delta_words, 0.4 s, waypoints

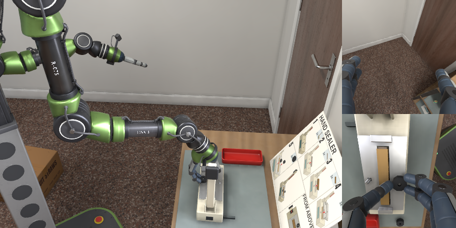R 85 922 853, -1 100 -1, -100 -1 2, 18, tips 0 -19 145, 12 17 146, -12 15 146. L -197 709 1350, 52 57 63, 77 0 -63, 126, tips 0 75 145, 12 -74 147, -12 -74 147. Base. Camera 1010, -2 60 80, 100 3 0

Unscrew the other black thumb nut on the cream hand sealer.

R right 0 ccw 5 tipright 1 close 15t500507498i500495499m500497499 L right 0 tipaway 0i500500500 B500500500
